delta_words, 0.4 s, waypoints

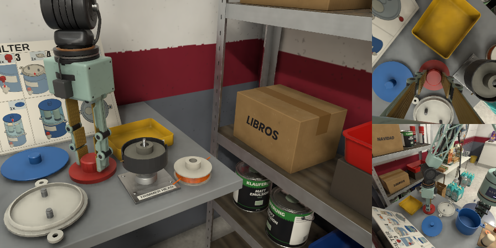R -222 383 627, 1 100 0, 89 -1 -45, 51. Camera 423, 1 42 91, 100 -1 0

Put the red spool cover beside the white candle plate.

R down 1 near 1 open 11
